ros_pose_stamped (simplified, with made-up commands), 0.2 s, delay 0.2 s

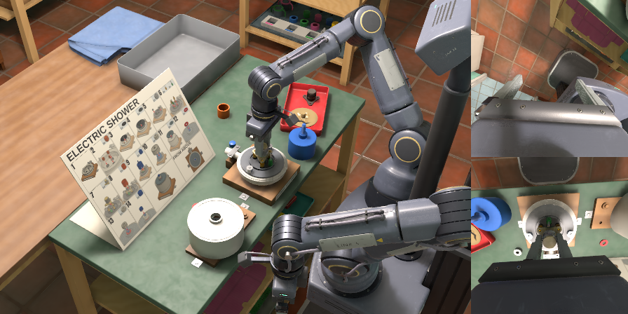R 414 -11 120, 0 0 -100, -3 100 0, 29. L 129 370 113, 0 0 -100, 42 -91 0, 110. Base. Camera -177 1031 1277, 39 -59 -71, -84 -55 0
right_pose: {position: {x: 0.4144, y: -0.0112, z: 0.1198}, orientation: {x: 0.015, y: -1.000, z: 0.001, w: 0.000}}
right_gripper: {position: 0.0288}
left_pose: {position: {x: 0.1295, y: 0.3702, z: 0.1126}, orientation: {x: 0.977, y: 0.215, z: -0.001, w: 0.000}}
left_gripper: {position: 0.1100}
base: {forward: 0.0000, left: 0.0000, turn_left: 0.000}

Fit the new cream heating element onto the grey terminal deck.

right_pose: {position: {x: 0.4143, y: -0.0114, z: 0.1124}, orientation: {x: 0.015, y: -1.000, z: 0.001, w: 0.000}}
right_gripper: {position: 0.0000}
left_pose: {position: {x: 0.1293, y: 0.3702, z: 0.1126}, orientation: {x: 0.977, y: 0.215, z: -0.001, w: 0.001}}
base: {forward: 0.0001, left: 0.0001, turn_left: 0.000}
